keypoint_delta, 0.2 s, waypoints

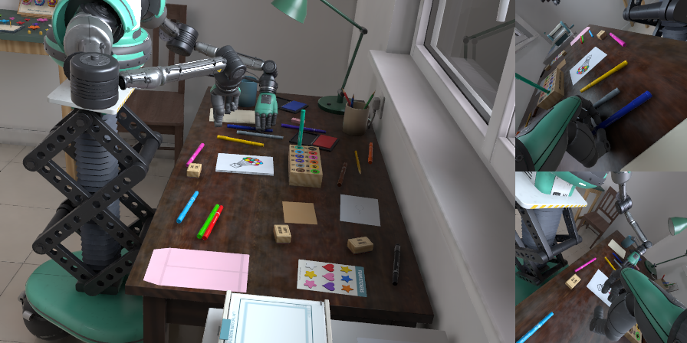R -61 580 1433, 0 100 -1, -13 1 99, 14, tips 18 26 106, 17 67 108, 6 44 74, -10 40 66, -21 39 60. L 67 785 1888, 0 100 1, 8 -1 100, 0, tips 18 -36 104, 19 -59 105, 6 -44 69, -10 -40 62, -21 -39 56. Base. Camera 780, 3 44 90, 100 -8 0

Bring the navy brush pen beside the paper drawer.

R500500500500500501500500501t500500500i500500500m500499499r500500500l500500500 L500499500501500510499501489t499507503i498492504m500501504r500500504l500500504 B500500500
